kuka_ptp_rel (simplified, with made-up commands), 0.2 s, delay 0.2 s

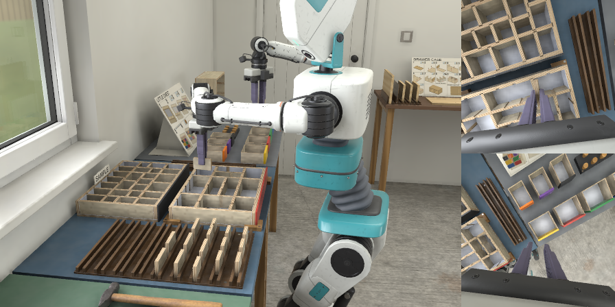R joints 120 72 -101 106 -76 104 62, 400 -379 239, 0 0 -100, -45 -89 0, 30. L joints 88 2 -88 66 -92 91 67, 505 -32 102, -1 0 -100, 5 -100 0, 9. Torso joints 331. Base. Camera -151 1438 666, 33 -89 -32, -94 -35 0

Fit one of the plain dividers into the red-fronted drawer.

L: PTP_REL {A1 -0.48, A2 -1.49, A3 -0.30, A4 -2.16, A5 -0.30, A6 -0.53, A7 0.91}
L: GRIP(0.0)
